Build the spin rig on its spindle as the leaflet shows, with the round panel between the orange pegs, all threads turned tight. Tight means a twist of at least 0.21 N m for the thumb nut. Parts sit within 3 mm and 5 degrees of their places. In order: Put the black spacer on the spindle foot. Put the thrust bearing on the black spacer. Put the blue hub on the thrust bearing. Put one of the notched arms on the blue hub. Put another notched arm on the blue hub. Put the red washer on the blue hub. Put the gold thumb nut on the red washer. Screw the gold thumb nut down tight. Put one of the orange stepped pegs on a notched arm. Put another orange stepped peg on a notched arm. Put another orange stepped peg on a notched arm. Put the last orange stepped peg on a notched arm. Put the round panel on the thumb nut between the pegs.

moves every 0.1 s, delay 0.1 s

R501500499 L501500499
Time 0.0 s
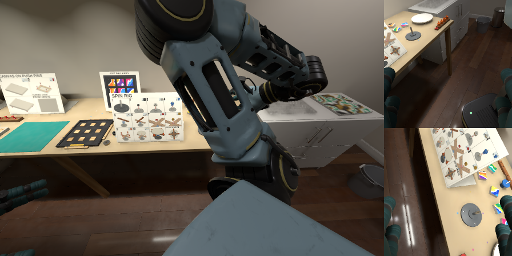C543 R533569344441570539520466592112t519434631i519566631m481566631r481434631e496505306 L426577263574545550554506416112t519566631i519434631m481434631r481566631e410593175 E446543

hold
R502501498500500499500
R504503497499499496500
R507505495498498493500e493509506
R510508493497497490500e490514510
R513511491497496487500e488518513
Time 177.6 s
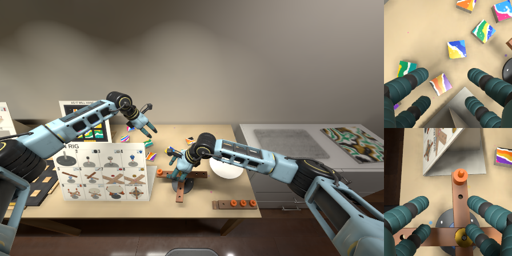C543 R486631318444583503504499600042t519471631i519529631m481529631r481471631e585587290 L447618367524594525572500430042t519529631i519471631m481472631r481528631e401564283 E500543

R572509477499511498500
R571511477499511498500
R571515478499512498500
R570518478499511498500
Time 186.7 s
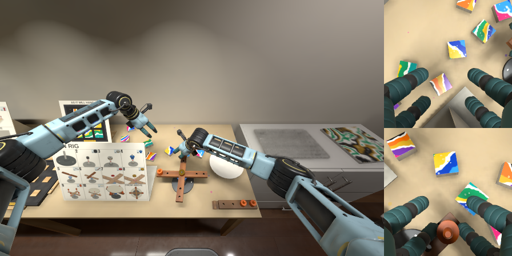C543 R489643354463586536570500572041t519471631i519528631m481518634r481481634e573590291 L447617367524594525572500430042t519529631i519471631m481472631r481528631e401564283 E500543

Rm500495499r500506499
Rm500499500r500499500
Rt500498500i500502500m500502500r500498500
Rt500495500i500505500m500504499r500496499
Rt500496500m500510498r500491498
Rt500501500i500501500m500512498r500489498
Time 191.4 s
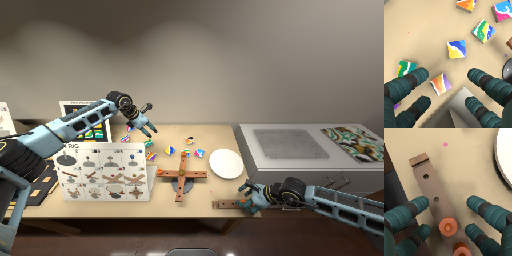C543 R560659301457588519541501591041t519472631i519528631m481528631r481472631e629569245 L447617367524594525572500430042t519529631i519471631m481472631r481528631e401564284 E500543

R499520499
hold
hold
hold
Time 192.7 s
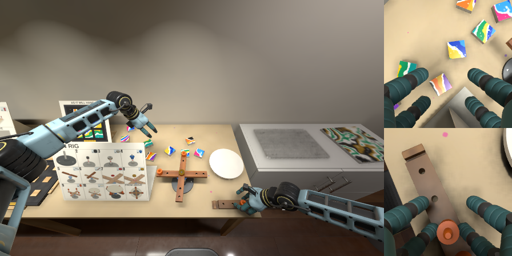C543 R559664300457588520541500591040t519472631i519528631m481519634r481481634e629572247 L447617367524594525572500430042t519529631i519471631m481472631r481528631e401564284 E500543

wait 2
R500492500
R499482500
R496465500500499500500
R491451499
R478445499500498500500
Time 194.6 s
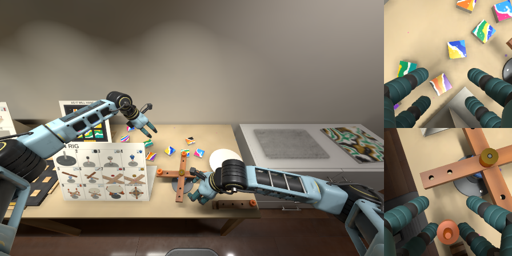C543 R502635300456589515532500595040t519472631i519528631m481519634r481481634e598593279 L447617367524594525572500430042t519529631i519471631m481472631r481528631e401564283 E500543

R449508499
R468507498
R484504498500499501500
hold
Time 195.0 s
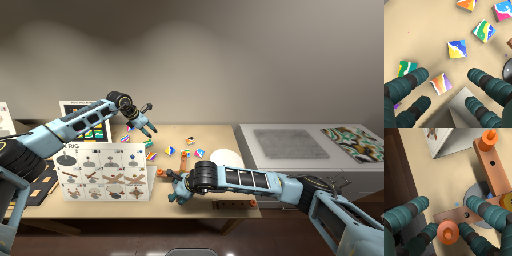C543 R487637300455588514530500595040t519472631i519528631m481519634r481481634e587596283 L447617367524594525572500430042t519529631i519471631m481472631r481528631e402564283 E500543

hold
hold
hold
hold
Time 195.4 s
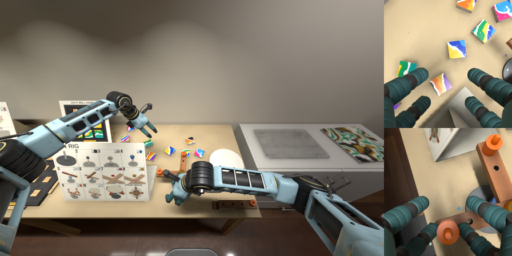C543 R485637300455588514530500596040t519472631i519528631m481519634r481481634e586597283 L447617367524594525572500430042t519529631i519471631m481472631r481528631e402564283 E500543

hold
R502499499
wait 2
R502500499
hold
R501500499
hold
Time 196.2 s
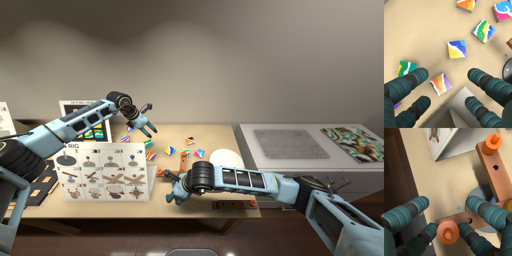C543 R486637300455588514530500596040t519472631i519528631m481519634r481481634e586597283 L447617367524594525572500430042t519529631i519471631m481472631r481528631e402564283 E500543

R501501499
R502502499500500499500
R502505499
R502507499
R501508499
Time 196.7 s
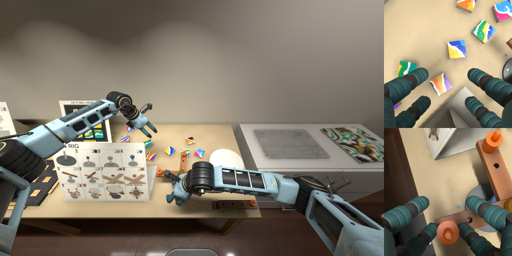C543 R486639300456589514530500596040t519472631i519528631m481519634r481481634e586597283 L447617367524594525572500430042t519529631i519471631m481472631r481528631e402564283 E500543

R501508499
R501509499
R501511499
R501510499
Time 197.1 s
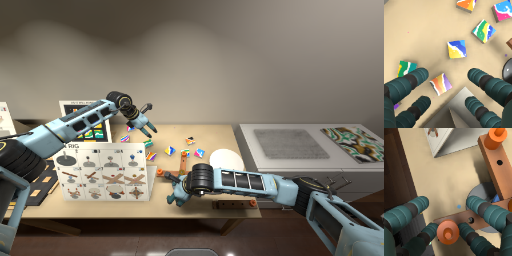C543 R486642300456589514530500596040t519472631i519528631m481519634r481481634e586598282 L447617367524594525572500430042t519529631i519471631m481472631r481528631e402564283 E500543

hold
hold
hold
hold
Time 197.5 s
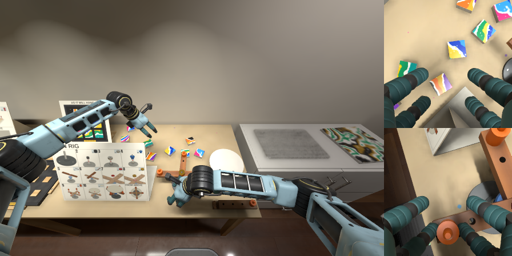C543 R486644300456589514530500596040t519472631i519528631m481518634r481481634e587598282 L447617367524594525572500430042t519529631i519471631m481472631r481528631e402564283 E500543

Rm500495499r500505499
Rm500499500r500499500
Rt500498500i500502500m500502500r500498500
Rt500495500i500505500m500504499r500496499
Rt500496500m500510498r500491498
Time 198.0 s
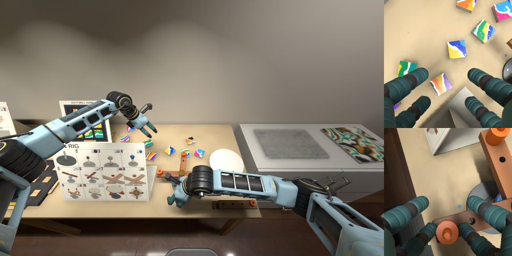C543 R486644300456589514530500596042t519471631i519529631m481520634r481479634e587598282 L447617367524594525572500430042t519529631i519471631m481472631r481528631e402564283 E500543

Rt500501500i500501500m500512498r500489498
Rt500503500i500497500m500507498r500493498
Rt500503500r500498499
Rm500499499r500501499
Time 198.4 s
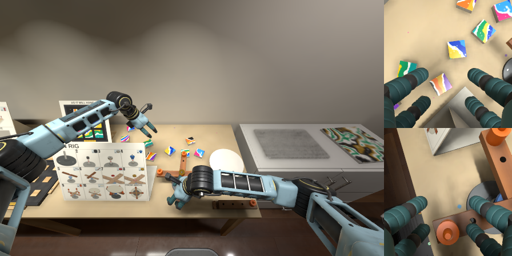C543 R486644300456589514530500596043t519471631i519529631m481530631r481470632e587598282 L447617367524594525572500430042t519529631i519471631m481472631r481528631e402564283 E500543

hold
R500495499
R500487499
R505475499
R514465499501501500500
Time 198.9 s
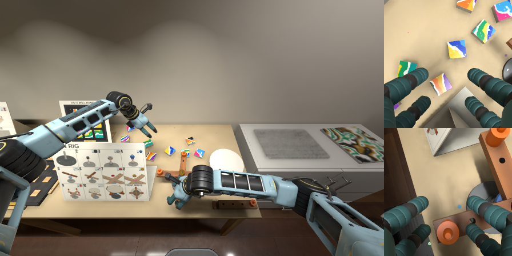C543 R486642300456589514530500596042t519471631i519529631m481529631r481471631e586598282 L447617367524594525572500430042t519529631i519471631m481472631r481528631e402564283 E500543

R529465499
R546476498500502500500
R560488498500502500500
R568498498500503500500
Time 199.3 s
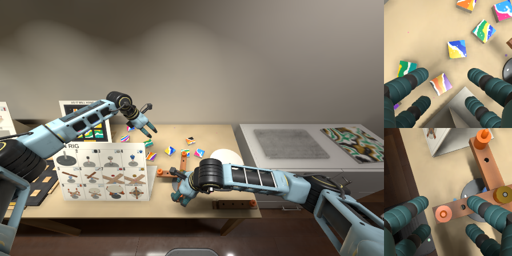C543 R494632300455588515531499595042t519471631i519529631m481529631r481471631e594593282 L447617367524594525572500430042t519529631i519471631m481472631r481528631e402564283 E500543

R570503498
R570507498500503500500
R570509498
R570512498500503500500
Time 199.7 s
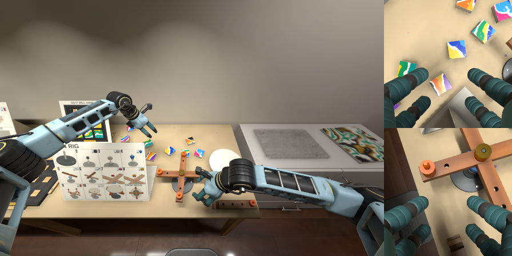C543 R518633300455588517534499594042t519471631i519529631m481529631r481471631e617583266 L447617367524594525572500430042t519529631i519471631m481472631r481528631e401564283 E500543

R569514498500503500500
R569516498500503500500
R568518498500503500500
R567521499500503500500
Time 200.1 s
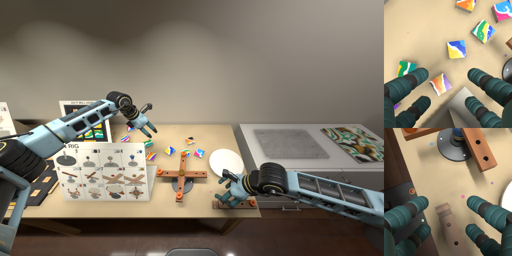C543 R537637300455588518536499593042t519471631i519529631m481529631r481471631e627573253 L447617367524594525572500430042t519529631i519471631m481472631r481528631e401564284 E500543

R565525498500503500500
R563529499500503500500
R557531499
R548530499500503499500
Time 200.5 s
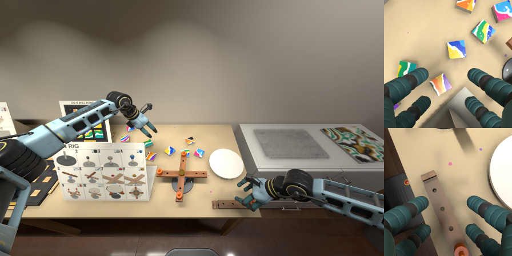C543 R561646301455587519539500592042t519471631i519529631m481529631r481471631e631560241 L447617367524594525572500430042t519529631i519471631m481472631r481528631e401564284 E500543

R534524498
R519514499
hold
R502502499
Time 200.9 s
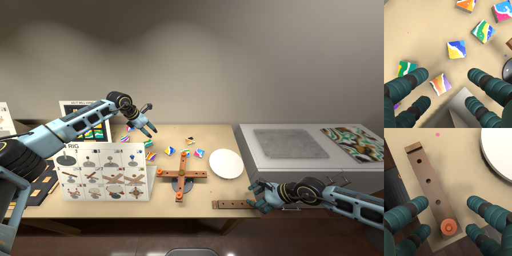C543 R571653301456588520541500591042t519471631i519529631m481529631r481471631e631560239 L447617367524594525572500430042t519529631i519471631m481472631r481528631e401564284 E500543

hold
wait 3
R499499499
R498499499
hold
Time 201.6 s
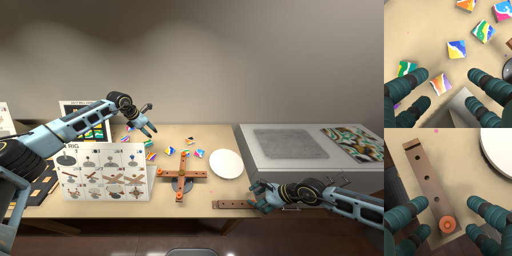C543 R571654301456588520541500591042t519471631i519529631m481529631r481471631e631560239 L447617367524594525572500430042t519529631i519471631m481472631r481528631e401564284 E500543

hold
hold
R499512499501500501500t500501500i500498500m500499500r500502500
R498523499i500499500r500501500
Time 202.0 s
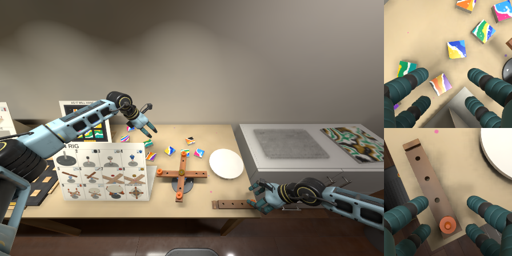C543 R571654301456588520541500591042t519471631i519529631m481529631r481471631e631560240 L447617367524594525572500430042t519529631i519471631m481472631r481528631e401564284 E500543

R498531499
R499529500
R500520499
hold
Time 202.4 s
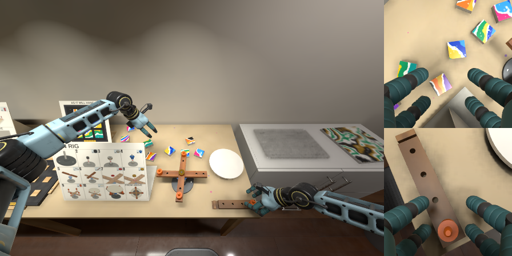C543 R570663301455587520541500591040t519472631i519528631m481528631r481472631e631565242 L447617367524594525572500430042t519529631i519471631m481472631r481528631e401564284 E500543

hold
R499501498
hold
hold
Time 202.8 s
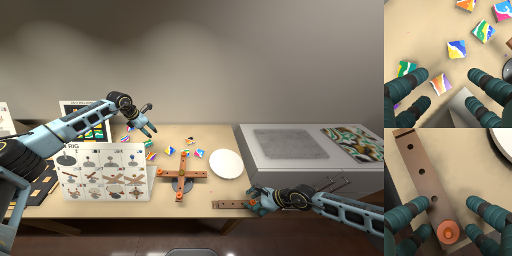C543 R571664301456587520541500591040t519472631i519528631m481528631r481472631e630567243 L447617367524594525572500430042t519529631i519471631m481472631r481528631e401564284 E500543

hold
Rm500493501r500507501
Rm500494502r500506502
Rm500494502r500506502
Rm500492501r500508501
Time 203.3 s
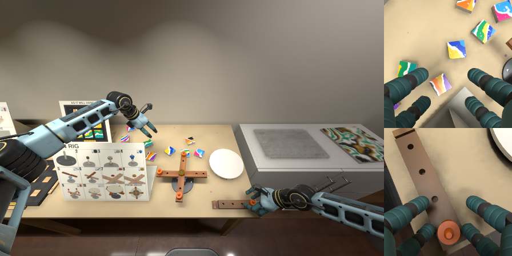C543 R570665301456587520541500591040t519472631i519528631m481523633r481477633e630567243 L447617367524594525572500430042t519529631i519471631m481472631r481528631e401564284 E500543

Rm500490499r500510499
Rm500489499r500511499
Rm500489498r500512497
Rm500489498r500512497
Rm500489497
hold
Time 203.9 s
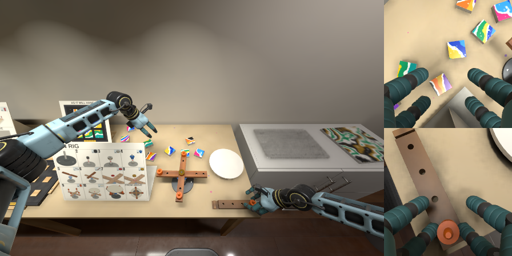C543 R571664301456587520541500591040t519472631i519528631m481519634r481482634e630566243 L447617367524594525572500430042t519529631i519471631m481472631r481528631e401564284 E500543

hold
R500492500
R499481500
R497463501
R492449502500501500500
R480443507
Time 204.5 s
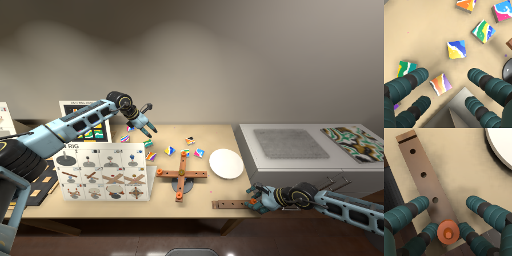C543 R570660301456587520541500591040t519472631i519528631m481519634r481482634e631564241 L447617367524594525572500430042t519529631i519471631m481472631r481528631e401564283 E500543

R467444513500502500500
R454453520
R445462524500502500500
R439472527500502501500
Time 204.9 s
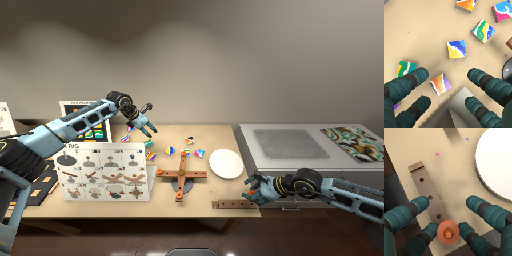C543 R560641306457588521543499590040t519472631i519528631m481519634r481482634e631563244 L447617367524594525572500430042t519529631i519471631m481472631r481528631e401565284 E500543

R436479529500503501500e480541551
R434486529
R433492529501503500500
R433498529501503500500
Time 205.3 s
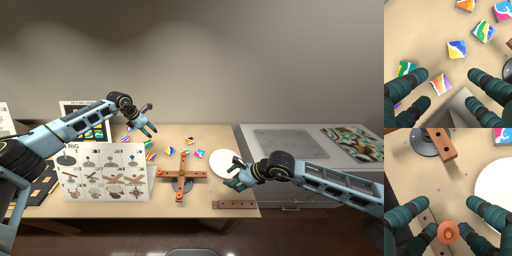C543 R542635313457587522545500589040t519472631i519528631m481519634r481482634e626573255 L447618367524594525572500430042t519529631i519471631m481472631r481528631e401564284 E500543

R434503529501503500500
R441507525
R452508520501502500500
R469507512
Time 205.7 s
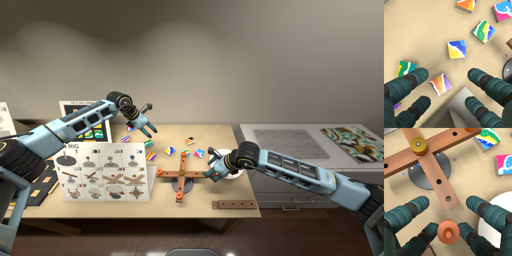C543 R521635323457588523548500588040t519472631i519528631m481519634r481482634e611585272 L447618367524594525572500430042t519529631i519471631m481472631r481528631e401564283 E500543

R485504506
hold
hold
hold
